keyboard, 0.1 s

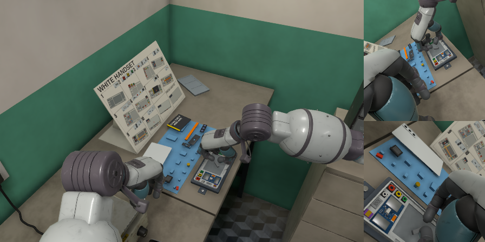R 119 754 661, 14 98 17, -91 6 41, 0, tips 24 44 133, 27 73 135, 9 54 93. L -84 632 424, 0 100 0, -45 0 -89, 30, tips 21 -33 153, 30 -83 155, 6 -83 154. Base. Camera 786, 0 66 75, 100 0 0

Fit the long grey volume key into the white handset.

R> k1 q4
